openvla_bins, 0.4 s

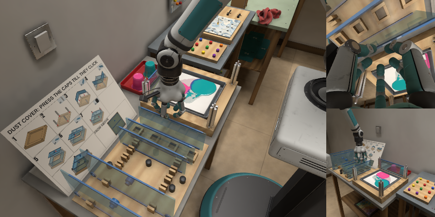R 23 8 868, 2 66 75, 38 -70 61, 36, tips 0 -26 146, 25 -8 147, 15 21 146, -15 21 147, -25 -8 146. Base. Camera 777, 0 -68 -73

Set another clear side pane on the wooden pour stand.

129 139 120 127 139 141 58 128 128 128 128 128 128 128 128 128 128 128 128 128 128 128 128 128 128
